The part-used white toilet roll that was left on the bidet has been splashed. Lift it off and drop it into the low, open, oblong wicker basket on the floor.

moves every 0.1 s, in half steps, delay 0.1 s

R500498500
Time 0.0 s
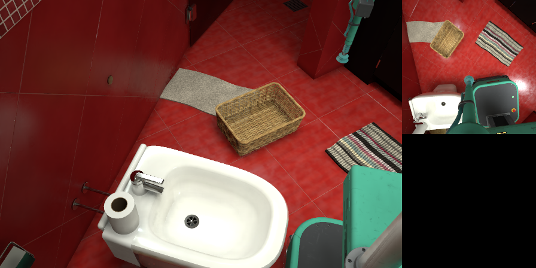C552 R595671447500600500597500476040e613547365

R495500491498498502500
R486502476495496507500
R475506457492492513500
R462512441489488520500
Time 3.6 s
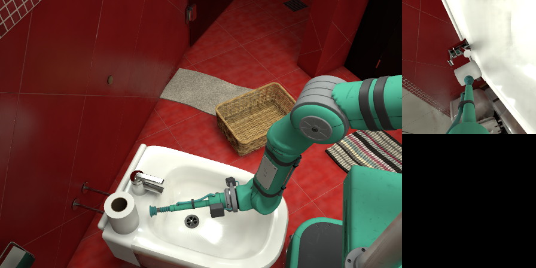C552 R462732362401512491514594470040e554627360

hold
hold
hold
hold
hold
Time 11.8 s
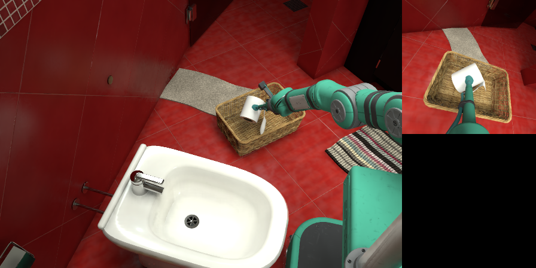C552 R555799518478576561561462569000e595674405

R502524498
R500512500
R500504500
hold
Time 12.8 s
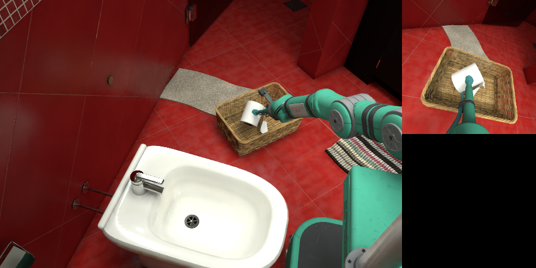C552 R556804517478576561561462569000e595681403

hold
hold
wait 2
R500498500500500500530
hold
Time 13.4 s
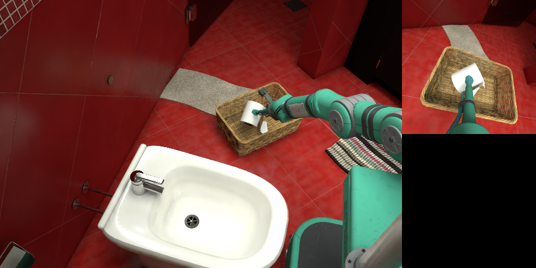C552 R556805517478576561561462569000e595681404

hold
hold
hold
hold
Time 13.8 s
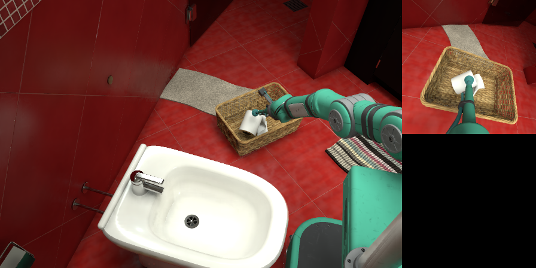C552 R556805517478576561561462569040e595681404

hold
R500492500
R500484500
R498470502
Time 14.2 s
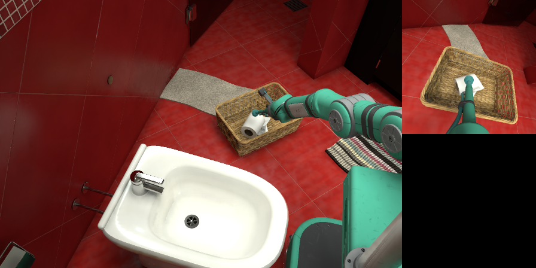C552 R556805517478576561561462569040e595681404

R498460502
R497448505
R493440505
R491438509
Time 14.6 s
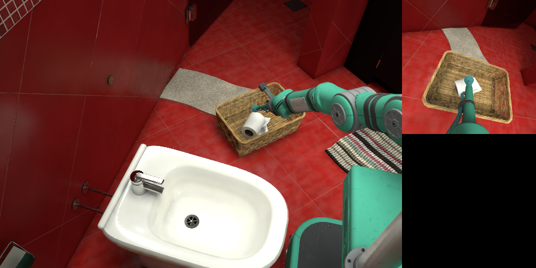C552 R555797518478575562561462569040e595674404

R490442512
R491450509
R491460509
R495476505
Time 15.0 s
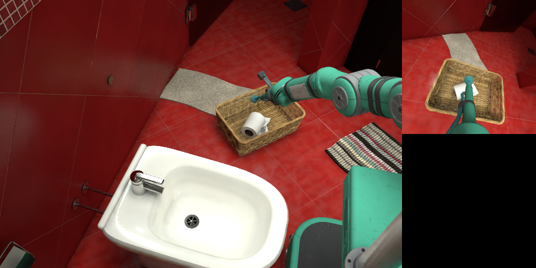C552 R553785521478575562562462569040e593662407

hold
hold
hold
hold
R502496500
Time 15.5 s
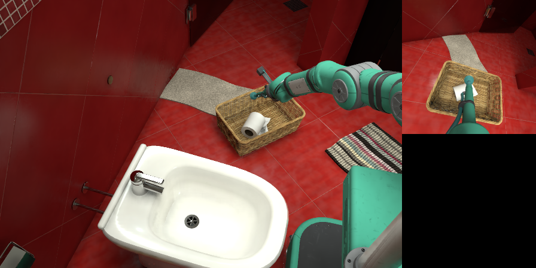C552 R552783521478576561561462569040e592659408

hold
R502494498
hold
hold
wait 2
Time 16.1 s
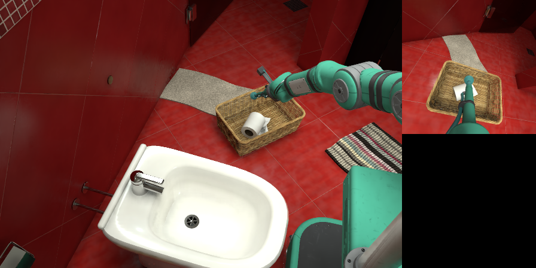C552 R552782521478576561561462569040e593658408

hold
hold
hold
hold
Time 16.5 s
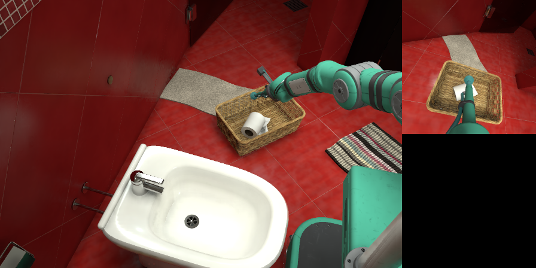C552 R552782521478576561561462569040e593658408

hold
hold
hold
hold
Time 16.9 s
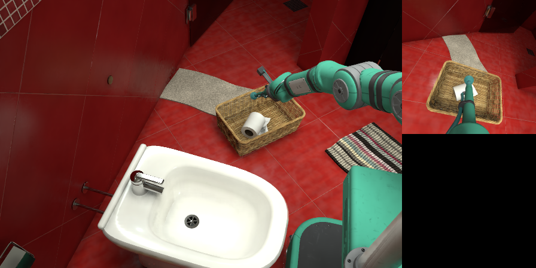C552 R552782521478576561561462569040e593658408

done
